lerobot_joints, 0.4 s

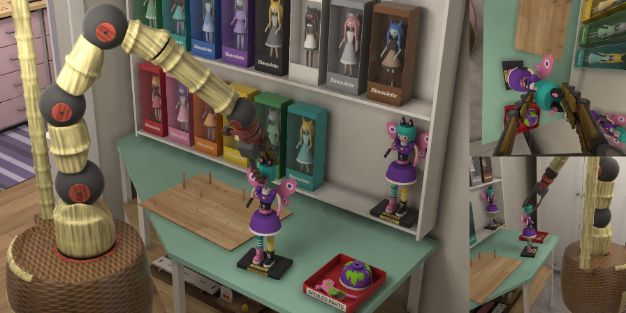R joints 16 -5 27 111 47 35 2, 573 -33 1125, 44 31 -84, 69 48 54, 59. Torso joints 258. Base. Camera -323 -1653 2064, 40 81 -44, 90 -44 -1
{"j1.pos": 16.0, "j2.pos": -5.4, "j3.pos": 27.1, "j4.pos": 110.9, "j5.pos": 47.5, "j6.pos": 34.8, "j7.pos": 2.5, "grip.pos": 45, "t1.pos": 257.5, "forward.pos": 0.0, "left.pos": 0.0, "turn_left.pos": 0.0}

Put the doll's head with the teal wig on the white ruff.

{"j1.pos": 15.9, "j2.pos": -4.9, "j3.pos": 28.1, "j4.pos": 110.6, "j5.pos": 48.8, "j6.pos": 34.0, "j7.pos": 1.0, "grip.pos": 42, "t1.pos": 257.5, "forward.pos": 0.0, "left.pos": 0.0, "turn_left.pos": 0.0}
